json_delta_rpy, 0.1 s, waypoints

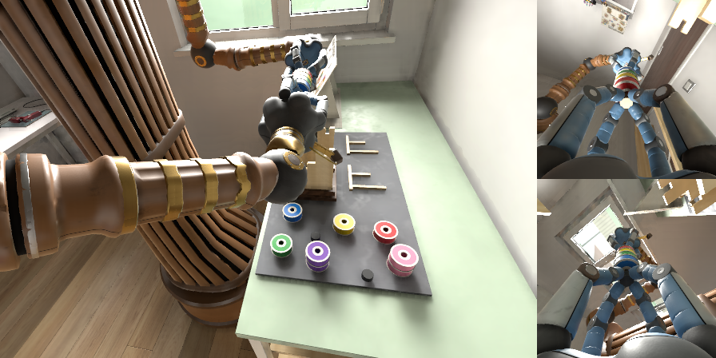R 433 -126 340, 4 100 -4, -98 3 -18, 20, tips 0 -19 178, 20 0 179, 1 20 179, -19 0 178. L 442 35 337, -5 -100 3, 39 -4 -92, 16, tips 0 18 178, 18 0 178, 0 -18 178, -17 0 178. Base. Camera 470 -690 602, -17 73 -66, 99 13 -11

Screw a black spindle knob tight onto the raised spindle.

{"right": {"position": {"x": 0.2, "y": 0.5, "z": 0.8}, "rotation": {"roll": 0.6, "pitch": 24.1, "yaw": -0.8}, "grip": 0.03, "thumb": {"thumb_x": 0.0, "thumb_y": 11.5, "thumb_z": -6.3}, "index": {"index_x": -17.7, "index_y": 0.3, "index_z": -9.9}, "middle": {"middle_x": -1.2, "middle_y": -17.6, "middle_z": -9.8}, "ring": {"ring_x": 15.9, "ring_y": -1.1, "ring_z": -8.4}}, "left": {"position": {"x": -0.6, "y": -1.2, "z": 0.2}, "rotation": {"roll": -1.2, "pitch": -21.7, "yaw": 0.6}, "grip": 0.01, "thumb": {"thumb_x": 1.0, "thumb_y": -12.8, "thumb_z": -6.7}, "index": {"index_x": -22.9, "index_y": -0.5, "index_z": -14.0}, "middle": {"middle_x": 0.8, "middle_y": 22.0, "middle_z": -13.0}, "ring": {"ring_x": 23.5, "ring_y": -2.8, "ring_z": -14.6}}, "base": {"forward": 0.0, "left": -0.7, "turn_left": 0.0}}
